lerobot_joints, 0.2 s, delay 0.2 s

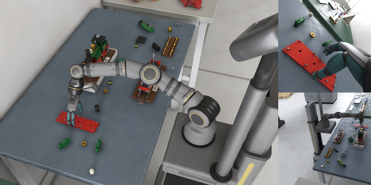R joints 20 67 53 45 -11 74 -80, 601 105 47, 0 0 -100, 4 100 0, 69, tips 12 -2 105, 20 80 106, 6 79 106. Torso joints 465. Base. Camera 78 757 1061, 22 -64 -74, -95 -31 -1
{"j1.pos": 19.6, "j2.pos": 67.2, "j3.pos": 52.8, "j4.pos": 44.9, "j5.pos": -11.1, "j6.pos": 74.4, "j7.pos": -80.1, "grip.pos": 85, "thumb_x.pos": 12.3, "thumb_y.pos": -1.6, "thumb_z.pos": 104.8, "index_x.pos": 19.7, "index_y.pos": 79.8, "index_z.pos": 105.7, "middle_x.pos": 6.0, "middle_y.pos": 79.4, "middle_z.pos": 105.8, "t1.pos": 465.5, "forward.pos": 0.0, "left.pos": 0.0, "turn_left.pos": 0.0}

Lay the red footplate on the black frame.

{"j1.pos": 18.9, "j2.pos": 68.2, "j3.pos": 52.4, "j4.pos": 43.4, "j5.pos": -11.3, "j6.pos": 74.1, "j7.pos": -80.3, "grip.pos": 85, "thumb_x.pos": 12.4, "thumb_y.pos": -1.5, "thumb_z.pos": 104.9, "index_x.pos": 19.7, "index_y.pos": 79.3, "index_z.pos": 105.6, "middle_x.pos": 5.9, "middle_y.pos": 79.0, "middle_z.pos": 105.8, "t1.pos": 465.5, "forward.pos": 0.0, "left.pos": 0.2, "turn_left.pos": 0.0}
